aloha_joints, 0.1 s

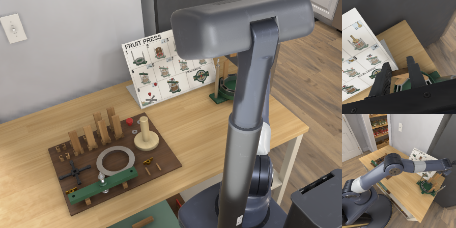R joints 38 60 33 19 52 150, 700 -425 295, 62 -16 -77, -25 -97 0, 29. Torso joints 546. Base. Camera -340 419 1041, 65 -32 -68, -48 -88 -4
[0.658, 1.041, 0.572, 0.323, 0.900, 2.621, 0.26, 0.546, 0.000, 0.000, 0.000]

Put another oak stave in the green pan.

[0.655, 1.069, 0.614, 0.298, 0.809, 2.672, 0.16, 0.546, 0.000, 0.000, 0.000]
